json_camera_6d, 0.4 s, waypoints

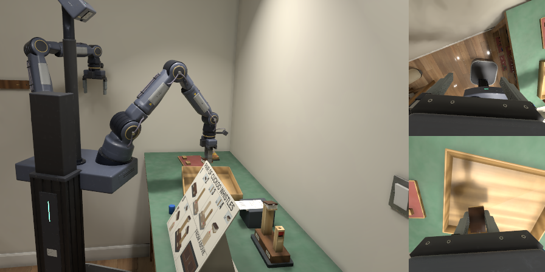R 20 125 1759, -4 97 25, 36 24 -90, 33. L -617 -251 1894, -4 97 24, 97 10 -21, 110. Base. Camera 671, 4 -97 -24
{"right": {"position": [0.020, 0.125, 1.759], "rotation": [0.932, -0.053, 0.358, 0.359, 0.245, -0.901], "gripper": 0.033}, "left": {"position": [-0.617, -0.251, 1.894], "rotation": [0.227, -0.225, 0.948, 0.973, 0.097, -0.210], "gripper": 0.110}, "base": [0.000, 0.000, 0.000]}

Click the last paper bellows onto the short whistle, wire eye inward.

{"right": {"position": [0.041, 0.138, 1.705], "rotation": [0.972, -0.017, 0.233, 0.230, 0.246, -0.942], "gripper": 0.023}, "left": {"position": [-0.617, -0.250, 1.894], "rotation": [0.227, -0.225, 0.948, 0.973, 0.097, -0.210], "gripper": 0.110}, "base": [0.000, 0.000, 0.000]}
